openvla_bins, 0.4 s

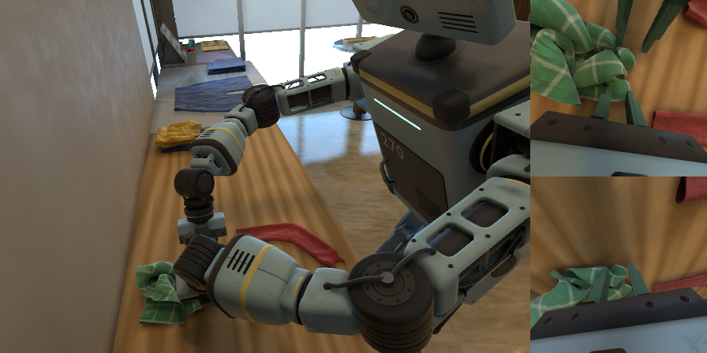R -139 217 808, 13 97 20, 97 -16 17, 32. L -123 267 730, -6 58 81, 97 -15 17, 24. Base. Camera 1445, -4 -84 -55

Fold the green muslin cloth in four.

129 132 128 128 128 128 74 128 131 131 128 128 128 56 128 128 128
